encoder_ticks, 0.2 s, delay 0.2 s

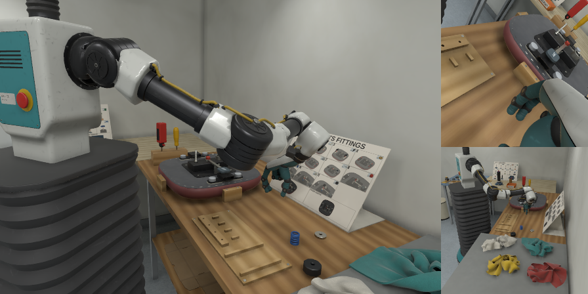R joints 8 61 80 96 -86 -80, 374 -492 99, 0 0 -100, 32 95 0, 40, tips 15 20 125, 24 74 125, 6 75 125, -10 40 66, -22 39 60. Torso joints 399. Base. Camera -488 -652 473, 89 37 -26, 39 -92 2
2142,2738,2958,3142,1071,1133,40,15,20,125,24,74,125,6,75,125,-10,40,66,-22,39,60,399,0,0,2048

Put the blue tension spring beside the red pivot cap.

2146,2734,2958,3136,1067,1136,40,15,20,125,24,74,125,6,74,125,-10,40,66,-22,39,60,399,-41,-18,2016
